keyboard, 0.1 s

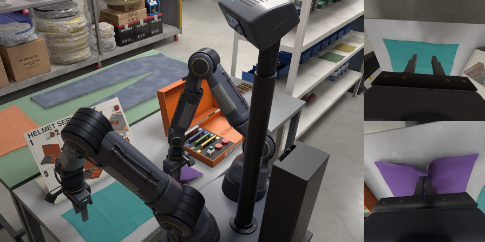R -21 961 1039, 0 100 0, -70 0 -72, 4. L -349 895 791, 0 100 0, -71 0 70, 38. Base. Camera 976, 0 54 84, 100 0 0

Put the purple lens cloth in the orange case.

R> r3 z3
